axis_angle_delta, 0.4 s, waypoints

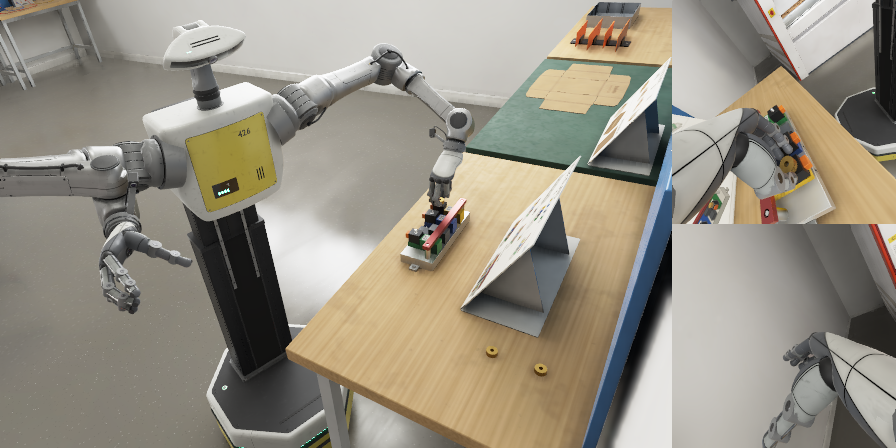R 529 -323 428, 85 42 -31, 48 -86 17, 104, tips 9 -10 133, 25 112 135, 7 113 135, -11 113 131. L 334 534 96, -1 0 -100, -37 93 1, 27, tips 15 -29 134, 26 -73 136, 7 -73 135, -11 -43 71. Base. Camera 1237 -404 935, -70 43 -57, 59 80 -11

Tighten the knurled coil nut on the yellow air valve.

right position: 0.0 0.0 0.0; rotation: -0.79 -0.22 -0.57 0.1
left position: -0.1 0.0 0.0; rotation: 0.00 -0.02 1.00 37.7; gripper: 0.3; thumb: 0.1 -1.3 -0.3; index: -0.1 1.0 -0.2; middle: -0.1 0.8 -0.2; ring: 0.0 0.0 -0.1
base: 0.0 0.0 0.0
